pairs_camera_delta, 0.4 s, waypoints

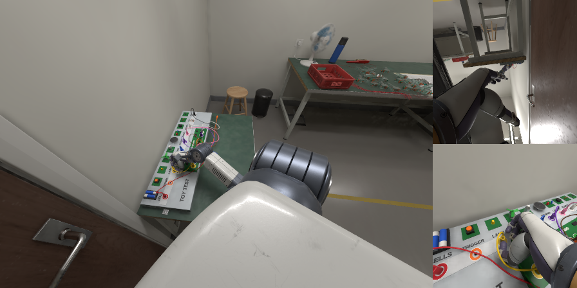R -216 129 738, -42 79 44, -62 -60 50, 11, tips 18 29 106, 17 67 107, 6 43 77, -10 40 66, -21 39 59. L -194 672 332, -45 -88 -16, -29 31 -91, 96, tips 15 12 123, 21 -106 124, 4 -106 125, -13 -107 122, -28 -104 102. Base. Head -55 48. Camera 1430, 0 -66 -75

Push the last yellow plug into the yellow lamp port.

R: position x=+39 y=-97 z=-19 rotation rx=+1.0 ry=+5.8 rz=+0.5 grip=-1 thumb thumb_x=+0 thumb_y=+0 thumb_z=+0 index index_x=+0 index_y=-1 index_z=+1 middle middle_x=+0 middle_y=+0 middle_z=-1 little little_x=+0 little_y=+0 little_z=+0 | L: position x=+0 y=+0 z=+0 | base forward=+0 left=+0 turn_left=+0.0 | head pan=+0.2 tilt=+0.0
